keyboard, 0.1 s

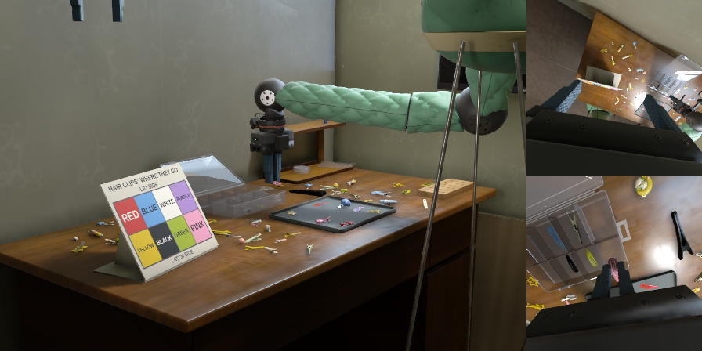R 22 381 1799, 1 100 1, 72 -1 69, 14. L -327 -20 1470, 0 100 0, 46 0 89, 110. Base. Camera 450, 0 20 98, 100 0 0

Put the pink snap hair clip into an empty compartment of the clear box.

R> a2 f4 w1 q1 x2
